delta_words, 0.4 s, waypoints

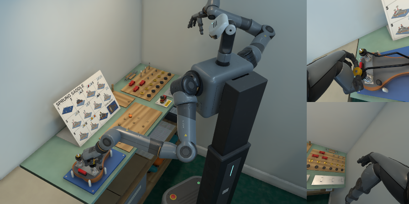R 300 787 1777, 0 100 0, -54 0 84, 96, tips 17 -13 122, 29 106 123, 6 107 125, -18 107 121. L -267 1156 963, 1 100 0, 100 -1 0, 10, tips 18 -28 107, 26 -65 108, 6 -44 70, -13 -41 62. Base. Camera 1287, 2 62 79, 100 -3 0

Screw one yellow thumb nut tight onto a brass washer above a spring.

R left 1 L left 2 down 1 away 1 tipaway 1 cw 46 close 10t500493498i499507498m500500496r500499496 B500500500
